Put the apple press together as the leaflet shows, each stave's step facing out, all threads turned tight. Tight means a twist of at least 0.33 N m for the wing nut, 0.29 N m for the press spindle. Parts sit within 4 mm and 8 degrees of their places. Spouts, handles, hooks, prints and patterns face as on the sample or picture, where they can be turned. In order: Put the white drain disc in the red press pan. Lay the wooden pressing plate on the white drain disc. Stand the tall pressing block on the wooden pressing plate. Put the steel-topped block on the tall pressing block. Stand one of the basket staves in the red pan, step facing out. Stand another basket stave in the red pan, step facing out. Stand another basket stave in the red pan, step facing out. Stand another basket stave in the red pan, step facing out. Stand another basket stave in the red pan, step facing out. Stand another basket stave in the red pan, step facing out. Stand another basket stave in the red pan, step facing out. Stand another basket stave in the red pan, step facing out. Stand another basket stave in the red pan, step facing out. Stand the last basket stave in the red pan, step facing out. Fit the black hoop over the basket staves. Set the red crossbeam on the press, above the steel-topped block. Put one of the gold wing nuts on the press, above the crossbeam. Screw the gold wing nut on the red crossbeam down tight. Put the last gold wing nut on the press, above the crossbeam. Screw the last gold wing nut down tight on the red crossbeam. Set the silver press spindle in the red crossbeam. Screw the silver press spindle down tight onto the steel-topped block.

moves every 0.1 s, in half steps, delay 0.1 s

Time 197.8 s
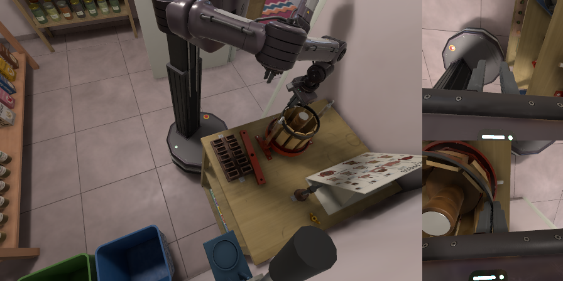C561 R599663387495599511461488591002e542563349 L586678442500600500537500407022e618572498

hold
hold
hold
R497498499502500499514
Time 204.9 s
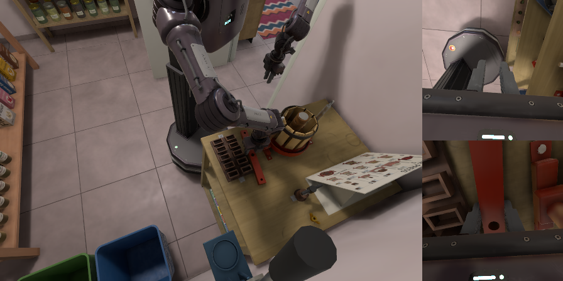C561 R561709350500600500597500522034e509593324 L586678442500600500537500407022e618572498

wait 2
R498478501
R498456501500496500500
R500432493499486498500
R499412491499474498500e492448481
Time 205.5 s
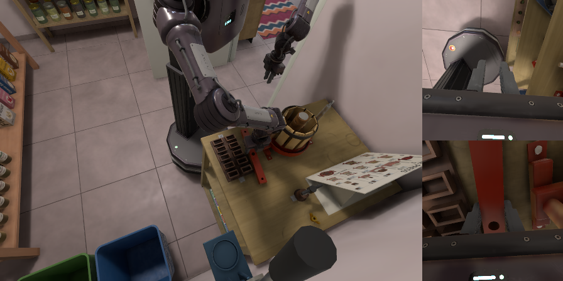C561 R561705350500600501597500523034e508591323 L586678442500600500537500407022e618572498

R496396483497460499500e491432479
R497394481498454501500e488430482
R499432487500470500500e495458492
R500474496
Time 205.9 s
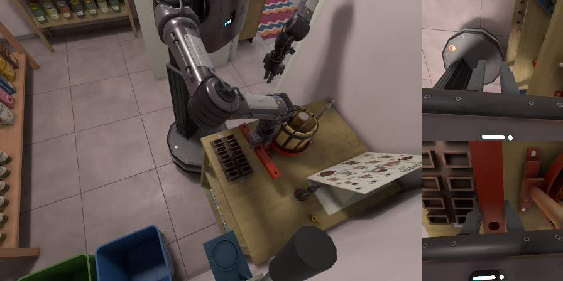C561 R561685347500600500587500549034e504578318 L586678442500600500537500407022e618572498

hold
hold
hold
hold
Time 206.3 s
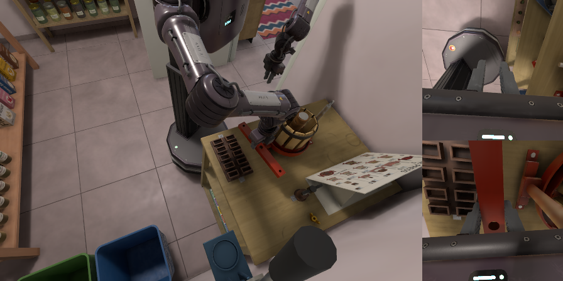C561 R561682346500600501585500553034e504576318 L586678442500600500537500407022e618572498

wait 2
R496496500497500499500
hold
R498494501
hold
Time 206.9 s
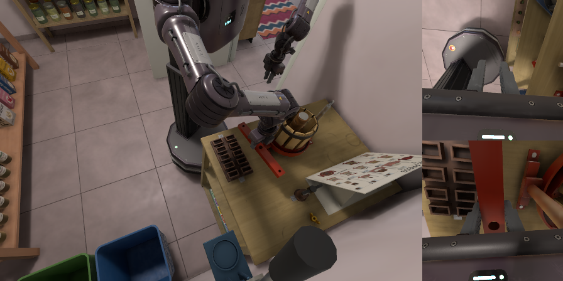C561 R561682346500600500585500553034e504576318 L586678442500600500537500407022e618572498

R500482500
R498460501
R504430500
R512404497
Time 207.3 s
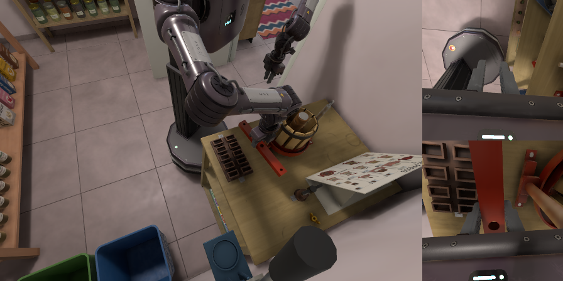C561 R561677346500600500585500552034e503574317 L586678442500600500537500407022e618572498

R526390495499482498500e506436501
R539386491499452498500e523414514
R554390491497430499500e538408525
R565398498497424499500e548414538
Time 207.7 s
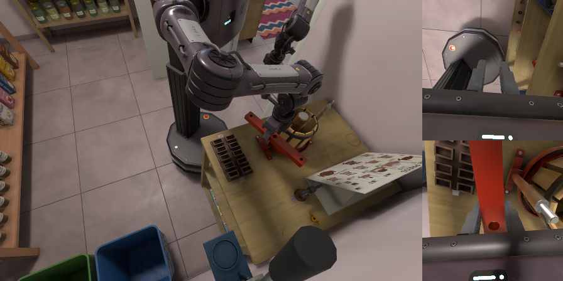C561 R568654345500600500570500572034e504561318 L586678442500600500537500407022e618572498

R579414515499426498500e562432548
R586436537499426498500e575456556
R589454559498426497500e584470567
R584466574498426497500e582478575
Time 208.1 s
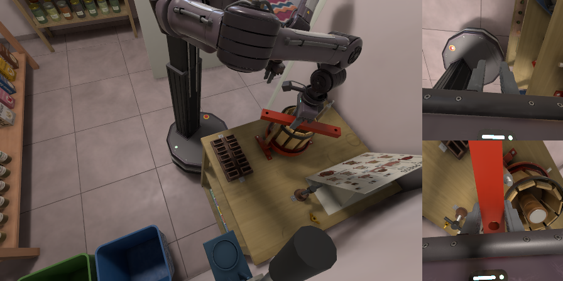C561 R586639350499600500518500598034e517546327 L586678442500600500537500407022e618572498

R570480579499432498500e571488573
R553492571499442498500e557498563
R532508549501458497500e540506543
R511524521501476497500e522514519
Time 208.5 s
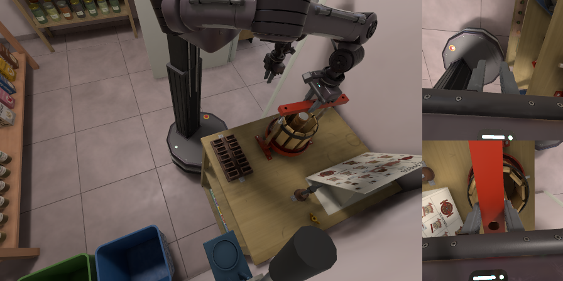C561 R601636366499600499470501595034e532543343 L586678442500600500537500407022e618572498

R499524503501490497500e510514505
Re504508502
R496496500
hold
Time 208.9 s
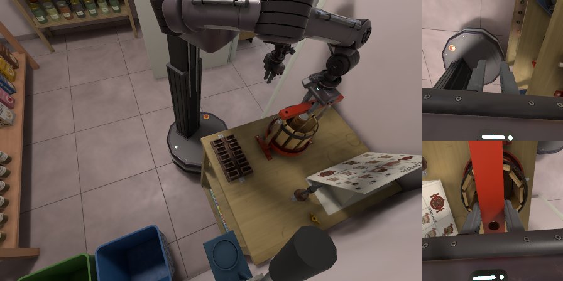C561 R602641367500600499463501593034e535545345 L586678442500600500537500407022e618572498

R497494502502500499500
hold
hold
hold
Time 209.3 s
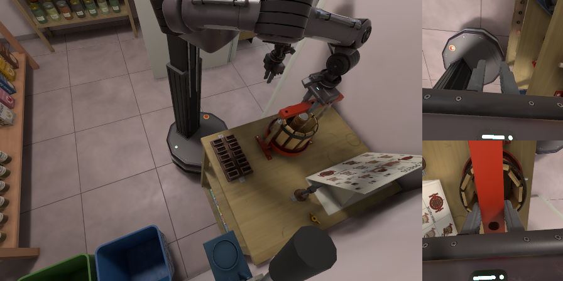C561 R602641367500600500463500593034e535545345 L586678442500600500537500407022e618572498

hold
R494492499
hold
hold
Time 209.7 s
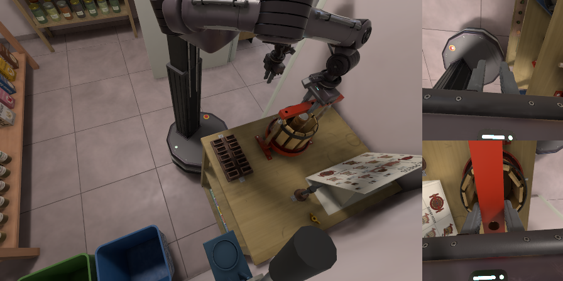C561 R602641367500600500463500593034e535545345 L586678442500600500537500407022e618572498

hold
R497496499
R496502500
R494506499
R494506499501498497500
R496504500
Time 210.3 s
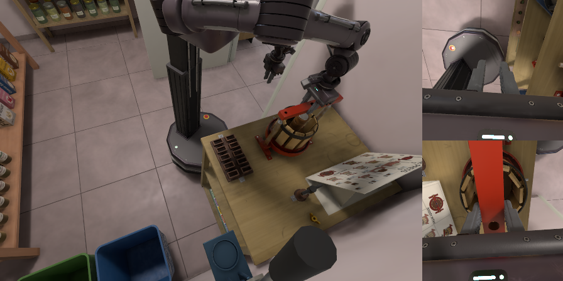C561 R602642367500600500463500593034e535546345 L586678442500600500537500407022e618572498

R496504500
R496504500
R496506500
R496508500
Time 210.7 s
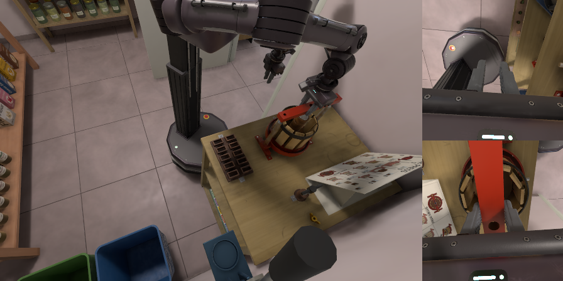C561 R602644367502600500462500593034e534547343 L586678442500600500537500407022e618572498

R494510499
R494512499
R494512499
R494510499
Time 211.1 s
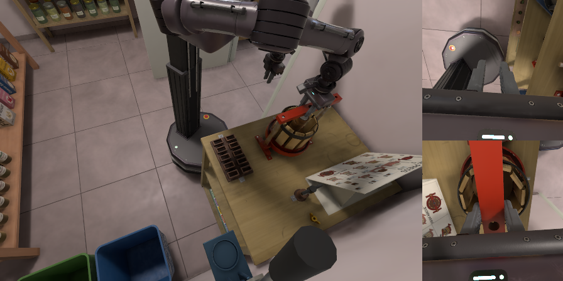C561 R602646367503600501462500593034e534548343 L586678442500600500537500407022e618572498

R496494500500500500500
hold
hold
hold
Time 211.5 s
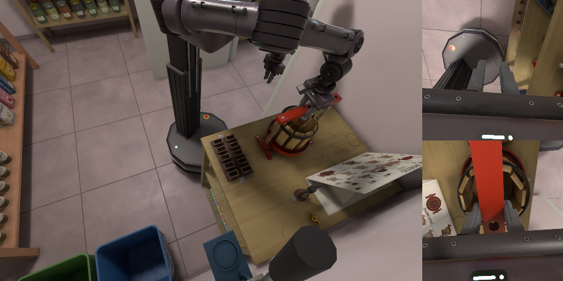C561 R602647367503600501462500593034e534548343 L586678442500600500537500407022e618572498

R496494500500500500500
hold
R496494500498500504500
R496494500497498507500
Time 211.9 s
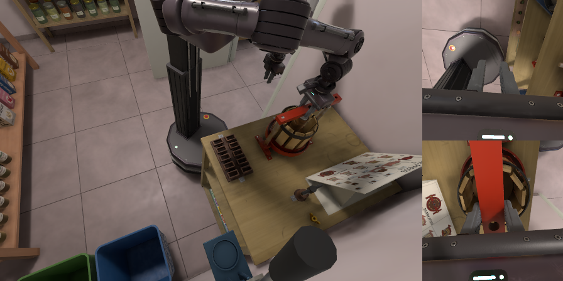C561 R602647367502600501463500593034e534548343 L586678442500600500537500407022e618572498

R496494500
R496494500499498503500
R494494502
hold
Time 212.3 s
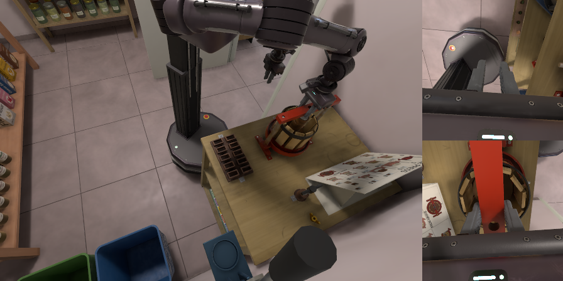C561 R602647367498600499462500593034e537548346 L586678442500600500537500407022e618572498

R496494500500498500500
hold
R496494500498500501500
hold
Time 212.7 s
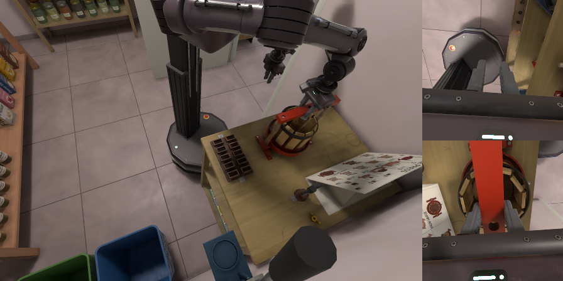C561 R602647367497600499462500593034e537548346 L586678442500600500537500407022e618572498

R497494499499500503500
R496494500
R496494500498498501500
R496494500499498503500
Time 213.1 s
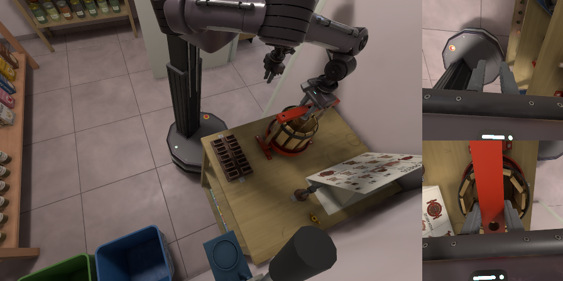C561 R602647367495600498463500593034e538548348 L586678442500600500537500407022e618572498

R496494500499498503500
hold
R496494500498498501500
hold
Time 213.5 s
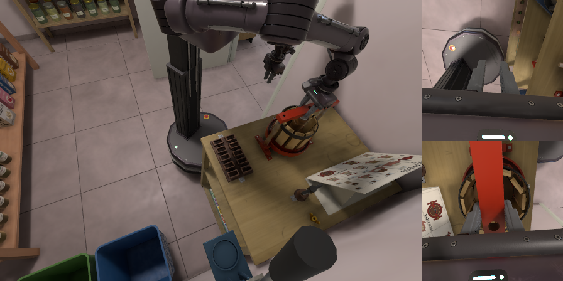C561 R602647367493600497462500593034e539548350 L586678442500600500537500407022e618572498

hold
hold
R496500500502500499500
R496504500
R496506500501500497500
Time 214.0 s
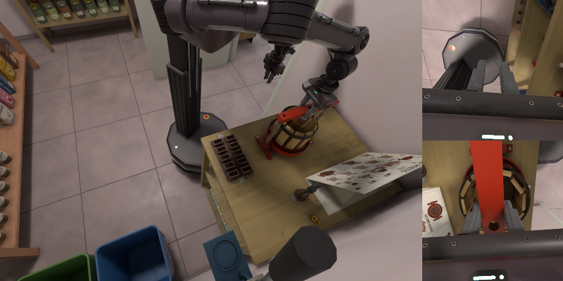C561 R602647367492600497462500593034e540549350 L586678442500600500537500407022e618572498

R496506500
R496506500
R496506500
R496506500
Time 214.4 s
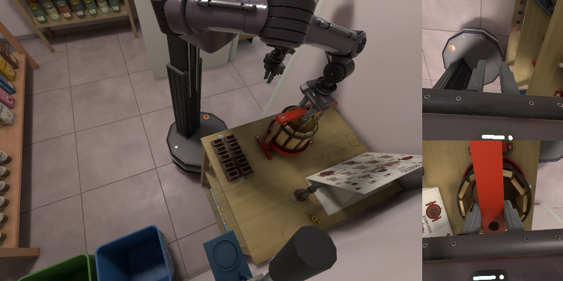C561 R602649367493600497463501593034e540550350 L586678442500600500537500407022e618572498

R496506500
R496504500
hold
hold
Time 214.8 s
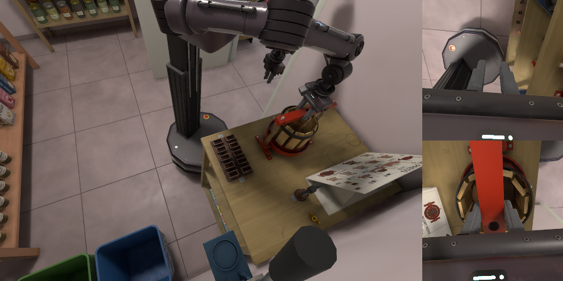C561 R602651367494600497463500593034e540551349 L586678442500600500537500407022e618572498

R497494499502500499500
hold
R497494499499500498500
hold
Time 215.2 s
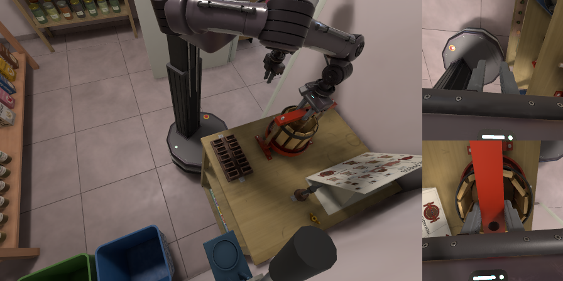C561 R602651367493600498463500593034e540551349 L586678442500600500537500407022e618572498

R496498500500500500516
hold
hold
hold
hold
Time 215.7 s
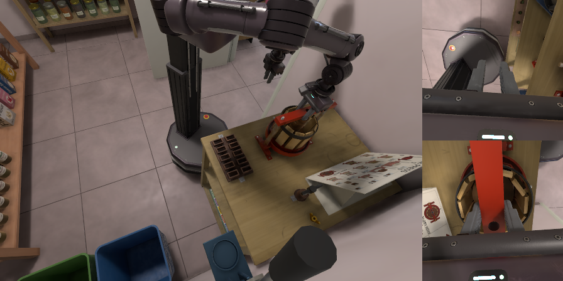C561 R602651367494600497463500593034e540551349 L586678442500600500537500407022e618572498

hold
R497496499
R497480499
R494462502500496500500
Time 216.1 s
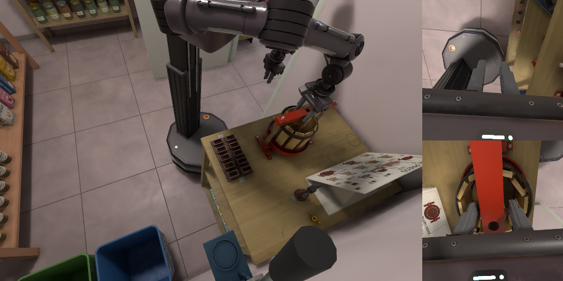C561 R602651367494600497463500593050e540551349 L586678442500600500537500407022e618572498

R489444512502480499500
R484436527503462498500
R476448547505454497500
R467472560505454497500
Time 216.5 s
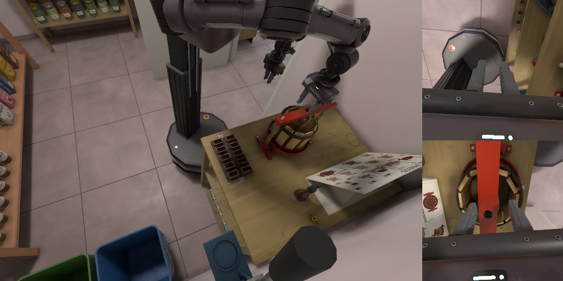C561 R600640370495600498449500586050e537543349 L586678442500600500537500407022e618572498

R464508554504454495500
R462538541502456496500
R467562515503464498500
R472576490502474499500
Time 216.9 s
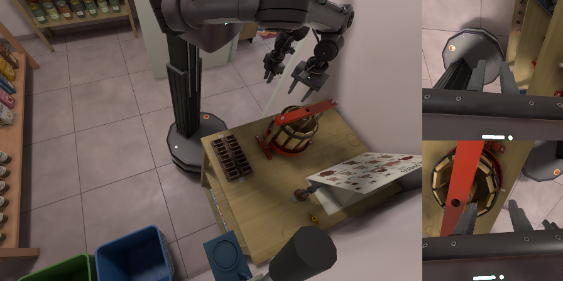C561 R593641381499600499422500563050e535540348 L586678442500600500537500407022e618572498

R481584486502486499500
R490584495
R496566500
R497542502
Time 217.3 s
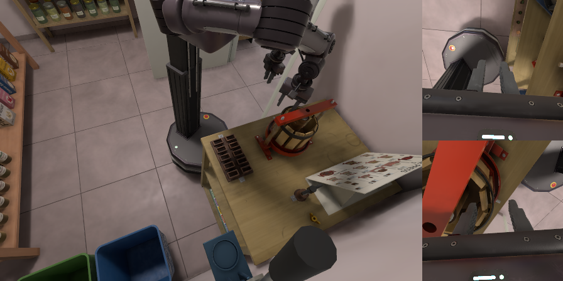C561 R590657380499600500415499553050e537550345 L586678442500600500537500407022e618572498

R497518499
hold
hold
hold
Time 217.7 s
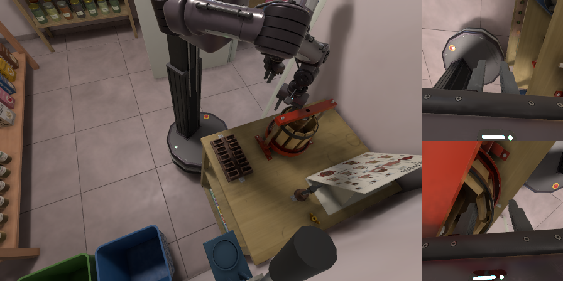C561 R589665380499600500415499553050e538553345 L586678442500600500537500407022e618572498

hold
hold
R498498501
hold
hold
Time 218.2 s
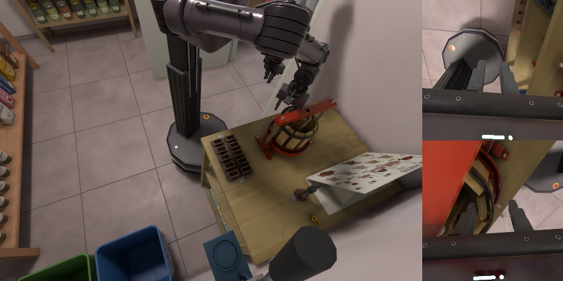C561 R590665380499600500415499553050e538553346 L586678442500600500537500407022e618572498

hold
R503502498497500495488
R509504496493500490481
R507504496493500490500
R504504495496500493500
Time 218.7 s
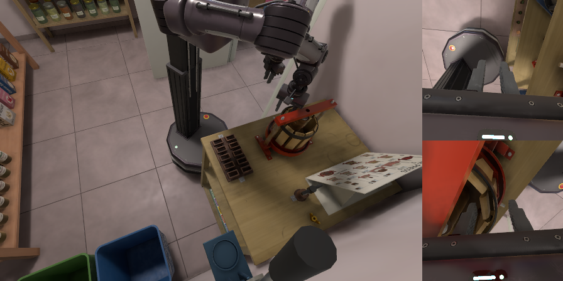C561 R591666379504600497415505553050e538553346 L586678442500600500537500407022e618572498

R502502496
R499500498499500498500
R497500499
R497500499500500500490
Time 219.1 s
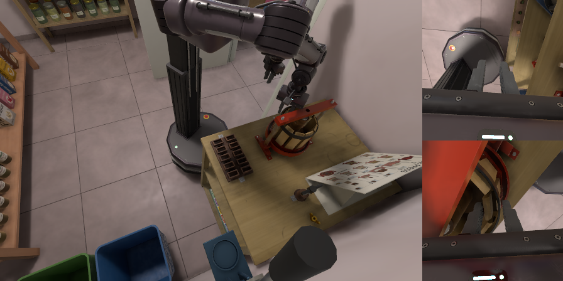C561 R592666379506600495415507553031e538554346 L586678442500600500537500407022e618572498

hold
R497498499
R496498500503500501500
R496496500504500502500
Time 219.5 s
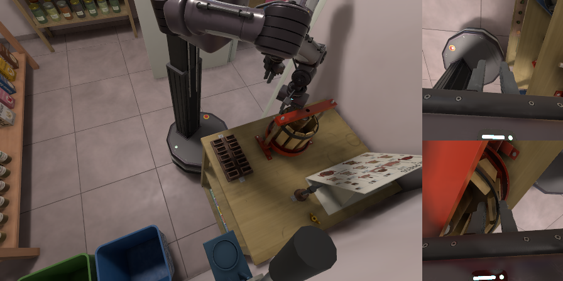C561 R592666379506600495415507553021e538554346 L586678442500600500537500407022e618572498

R496498500503500505500
R496498500503500505500
R497498502502500503500
hold
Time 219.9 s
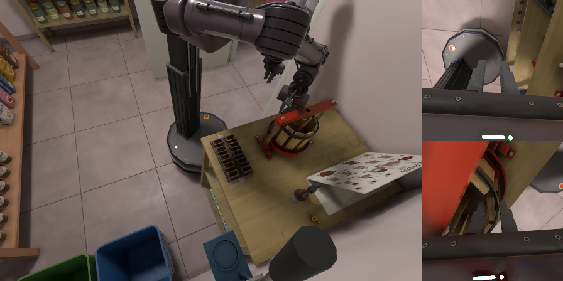C561 R592666379502600498415503553021e538554346 L586678442500600500537500407022e618572498

hold
hold
hold
R496500498
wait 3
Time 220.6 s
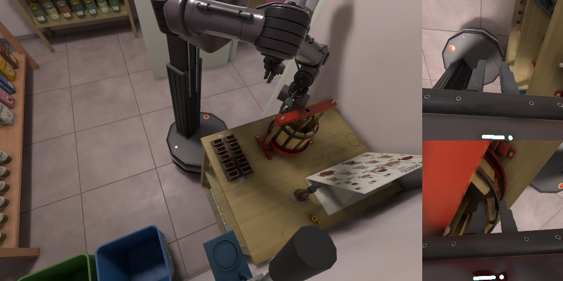C561 R592666379502600498415503553021e538554346 L586678442500600500537500407022e618572498

R497498499500500500506
hold
hold
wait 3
R496488500
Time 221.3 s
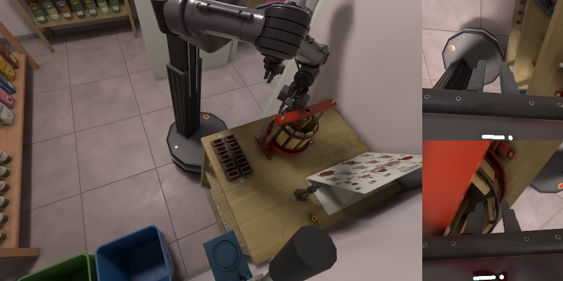C561 R592666379502600498415502553027e538554346 L586678442500600500537500407022e618572498

R496468500
R490450499501514502500
R479440501502538503500
R472446501502550503500
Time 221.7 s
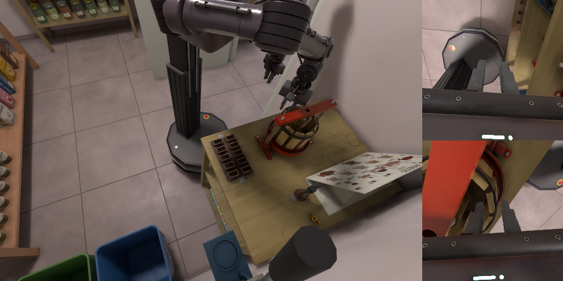C561 R591659379501600499420501560027e537551345 L586678442500600500537500407022e618572498

R468462502501544502500e482484483
R475478502501528502500
R487490501500512500500
hold
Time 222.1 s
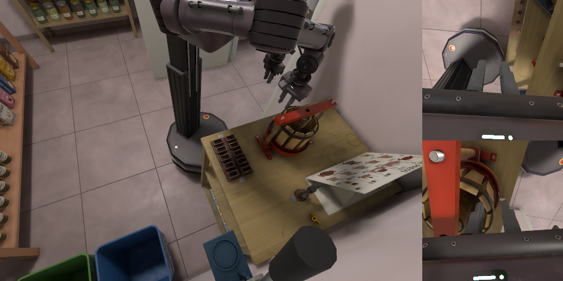C561 R585651379499600500439500580027e532547341 L586678442500600500537500407022e618572498

hold
hold
B501502505
B506507518
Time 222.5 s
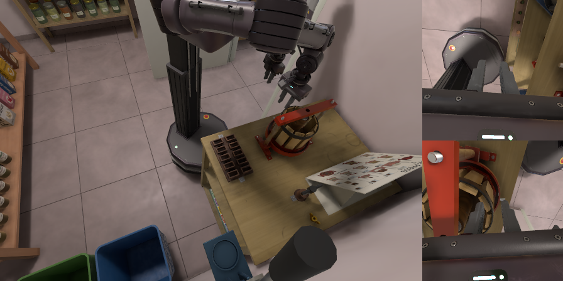C561 R586651380500600499440500580027e532547341 L586678442500600500537500407022e618572498

R498498501 B511513536
B515519551
B517522559
B517522558
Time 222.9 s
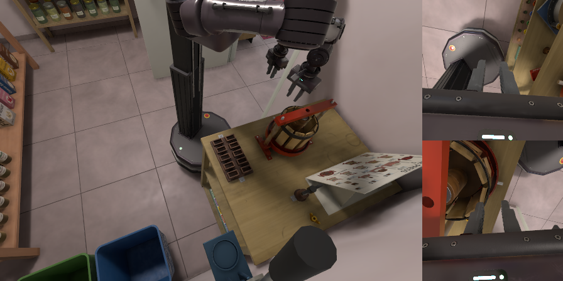C561 R600651392500600500430500572027e548547346 L593678454500600500548500412022e619572511

B514519550
B510513535
B505506517
B503503511
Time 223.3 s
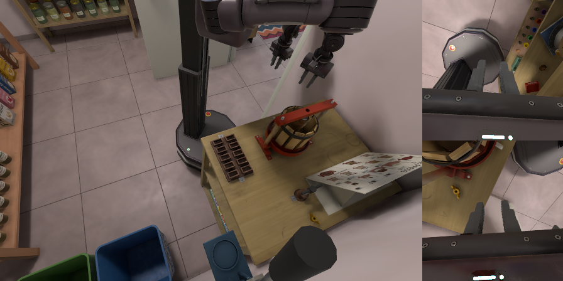C561 R616651410499600499421500562027e572547358 L600679471499600499560500420022e617572532

B508505522
B515511540
B521516554
B523518560
